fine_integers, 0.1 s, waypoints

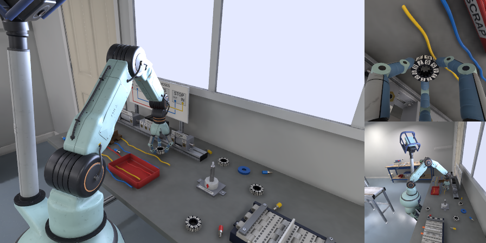R 475 180 39, 0 -1 -100, -34 94 -1, 48, tips 0 -32 146, 28 16 147, -29 16 146. Base. Camera -276 -576 655, 71 58 -40, 64 -77 2
47496,18041,3906,5448,-30892,105,4824,0,-3158,14611,2772,1567,14652,-2879,1599,14629,0,0,0

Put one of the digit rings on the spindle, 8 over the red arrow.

47320,16843,11610,5464,-30967,-38,3388,0,-1619,14080,582,394,13704,-681,457,13719,19,-36,0
